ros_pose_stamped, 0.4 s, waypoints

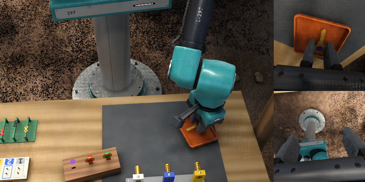R 504 -246 334, 0 0 -100, 0 -100 0, 94. L 742 167 29, 1 -4 -100, -96 -27 0, 23. Camera 1164 -86 793, -59 10 -80, 17 98 0
right_pose: {position: {x: 0.5042, y: -0.2462, z: 0.3336}, orientation: {x: 1.000, y: 0.000, z: 0.000, w: 0.000}}
right_gripper: {position: 0.0940}
left_pose: {position: {x: 0.7419, y: 0.1669, z: 0.0292}, orientation: {x: 0.796, y: -0.605, z: 0.015, w: 0.013}}
left_gripper: {position: 0.0227}

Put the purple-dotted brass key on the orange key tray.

left_pose: {position: {x: 0.7437, y: 0.1674, z: 0.0176}, orientation: {x: 0.791, y: -0.611, z: 0.019, w: 0.005}}
left_gripper: {position: 0.0000}
